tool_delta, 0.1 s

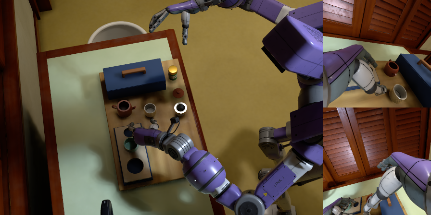R 1 1309 1000, -36 64 -68, -93 -23 28, 96, tips 15 -12 123, 21 106 124, 4 106 125, -13 107 122. L -96 1558 800, -13 62 78, 99 0 17, 37, tips 15 -11 124, 15 -82 125, 6 -44 73, -10 -41 64. Base. Camera 2438, -1 87 48, 100 2 0

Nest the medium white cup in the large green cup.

R500500500 L520527525495500504499t500500500i500500500m500500501r500500500
